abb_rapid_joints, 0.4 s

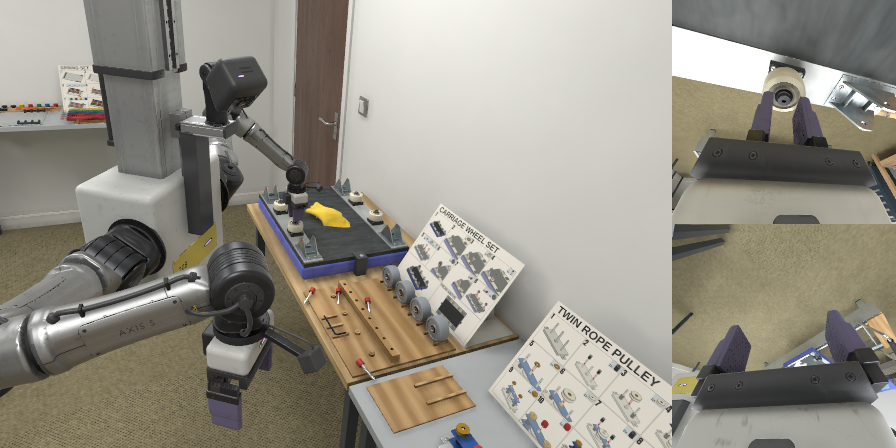R joints 151 73 -130 107 111 -104 31, 406 -448 437, 0 0 -100, 0 -100 0, 94. L joints 55 123 -94 117 92 -52 -148, 142 630 141, 0 0 -100, 64 -77 0, 27. Torso joints 346. Base. Camera 602 -872 932, -18 87 -46, 97 23 7
T_ROB_R: MoveAbsJ [150.7,72.8,-129.7,107.4,110.7,-103.7,31.1], vmax, fine, tool0;
T_ROB_R: g_MoveTo 94.0;
T_ROB_L: MoveAbsJ [55.3,123.0,-94.3,117.0,92.4,-51.6,-147.8], vmax, fine, tool0;
T_ROB_L: g_MoveTo 27.3;
Set_torso [345.7];
Set_base [0.0,0.0,0.0];

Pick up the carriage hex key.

T_ROB_R: MoveAbsJ [150.7,72.8,-129.7,107.3,110.7,-103.7,31.0], vmax, fine, tool0;
T_ROB_L: MoveAbsJ [55.0,123.0,-93.4,118.1,92.0,-52.1,-147.4], vmax, fine, tool0;
T_ROB_L: g_MoveTo 16.3;
Set_base [-0.1,0.1,0.0];
